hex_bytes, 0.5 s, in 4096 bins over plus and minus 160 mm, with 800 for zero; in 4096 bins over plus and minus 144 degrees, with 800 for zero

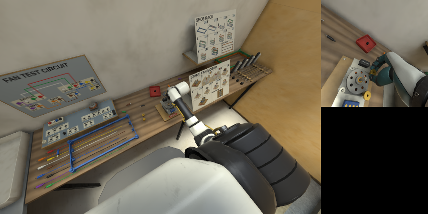R 77 649 539, 0 100 -1, -33 1 94, 14, tips 15 33 124, 23 61 125, 6 63 125, -10 43 56, -22 41 51. Base. Head -29 55. Camera 1553, 0 82 57, 100 0 0

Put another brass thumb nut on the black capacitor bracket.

8037FD84A800800800FFF8087C88118078168057F981A80F800800800800800800800800800800800
